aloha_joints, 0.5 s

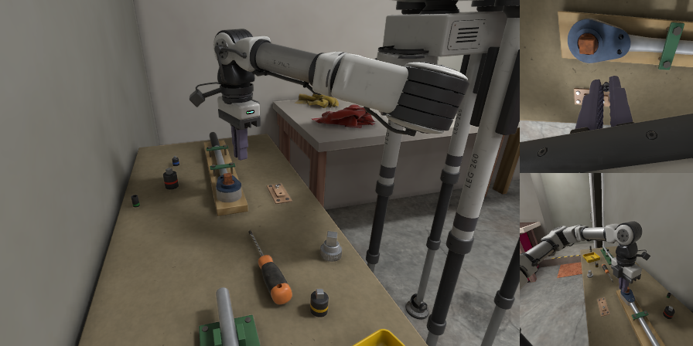R joints -61 100 75 118 75 98 -72, 654 5 111, 1 0 -100, 23 -97 0, 9. Torso joints 583. Camera 799 677 392, -24 -87 -44, -96 29 -4
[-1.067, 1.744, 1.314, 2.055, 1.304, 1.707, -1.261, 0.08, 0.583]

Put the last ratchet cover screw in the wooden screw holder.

[-1.302, 1.696, 1.343, 2.332, 1.322, 1.646, -1.047, 0.06, 0.583]
